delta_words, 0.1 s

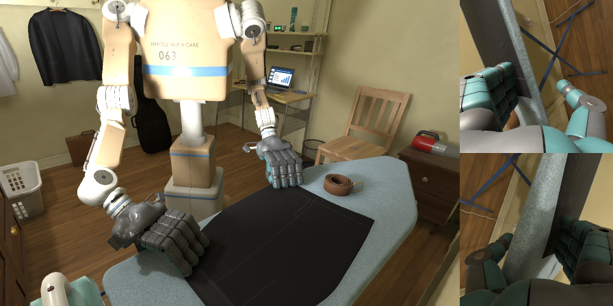R -116 504 410, 73 61 -30, 58 -79 -20, 94, tips 0 -61 180, 43 59 183, 14 59 183, -14 59 183, -43 59 183. L 191 498 742, 18 70 -69, -18 71 68, 90, tips 0 59 180, 43 -57 183, 14 -57 183, -14 -57 183, -43 -57 183. Camera 1359, 1 45 89, 100 -1 0

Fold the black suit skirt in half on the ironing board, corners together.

R right 3 down 8 away 3 tipaway 1 ccw 2 close 16t500504501i500498500m500497500r500498500l500498500 L right 1 down 5 tipaway 1 close 1t500501500i500500500m500500500r500501500l500501500
